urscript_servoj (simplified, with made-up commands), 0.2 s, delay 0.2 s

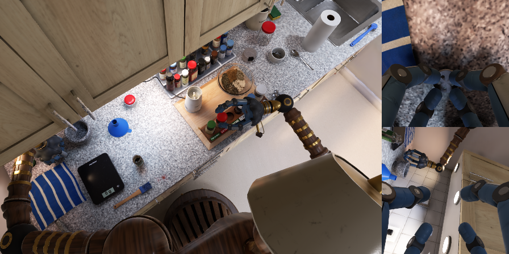R joints 97 44 -101 120 129 -68 -51, 477 -138 330, 0 100 0, 41 0 91, 67, tips 0 -43 179, 43 0 179, 0 43 179, -43 0 179. L joints 81 69 -99 80 71 -77 -121, 592 662 35, 0 0 -100, 55 83 0, 22, tips 0 21 177, 23 0 178, 0 -21 177, -22 0 178. Torso joints 522. Base. Camera 131 127 1333, 32 -12 -94, -25 -97 3
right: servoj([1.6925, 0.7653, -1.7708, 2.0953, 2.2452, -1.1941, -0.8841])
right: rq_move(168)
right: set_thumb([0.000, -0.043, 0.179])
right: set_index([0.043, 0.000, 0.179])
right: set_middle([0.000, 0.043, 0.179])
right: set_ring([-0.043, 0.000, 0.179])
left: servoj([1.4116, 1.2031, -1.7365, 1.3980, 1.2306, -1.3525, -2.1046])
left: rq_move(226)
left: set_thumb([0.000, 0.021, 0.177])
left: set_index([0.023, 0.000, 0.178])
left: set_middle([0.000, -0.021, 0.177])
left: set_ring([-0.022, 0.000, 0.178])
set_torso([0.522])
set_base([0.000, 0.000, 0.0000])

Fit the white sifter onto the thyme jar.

right: rq_move(167)
right: set_ring([-0.044, 0.000, 0.179])
left: servoj([1.5132, 1.2256, -1.7441, 1.6163, 1.2225, -1.4170, -1.9595])
left: rq_move(246)
left: set_thumb([0.000, 0.016, 0.175])
left: set_index([0.014, 0.000, 0.173])
left: set_middle([0.000, -0.014, 0.173])
left: set_ring([-0.013, 0.000, 0.173])
set_base([0.000, 0.000, 0.0001])
